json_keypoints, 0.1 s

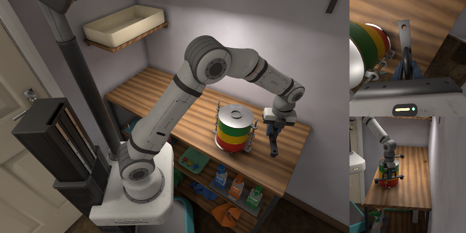R 601 178 143, 0 0 -100, 98 -20 0, 23. Base. Camera 236 -379 810, -5 72 -70, 100 0 -7
{"arm": {"points": [600.9, 177.6, 262.7, 579.9, 182.3, 142.7, 621.9, 173.7, 142.7]}, "base": [0.0, 0.0, 0.000]}

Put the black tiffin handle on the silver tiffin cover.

{"arm": {"points": [588.7, 203.9, 310.4, 572.5, 204.0, 190.4, 604.7, 204.5, 190.4]}, "base": [0.1, 0.0, 0.000]}
